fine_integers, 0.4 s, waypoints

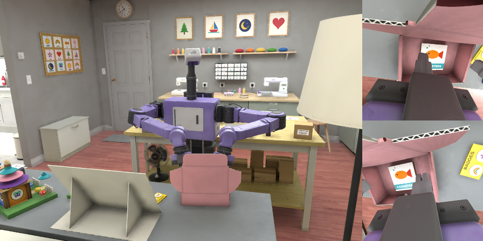R 549 125 889, 25 23 -94, 25 -95 -17, 2. L 514 281 892, 37 -11 -92, 21 -96 20, 0. Base. Camera 1621 514 1465, -91 -34 -25, -34 94 -2
54937,12496,88930,-28850,-3396,-4180,214,51415,28114,89181,29149,3592,5333,0,0,0,0

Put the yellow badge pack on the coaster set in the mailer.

58207,1865,86580,-30895,861,-3294,7414,51491,28092,89332,29169,3586,5301,47,3,0,0
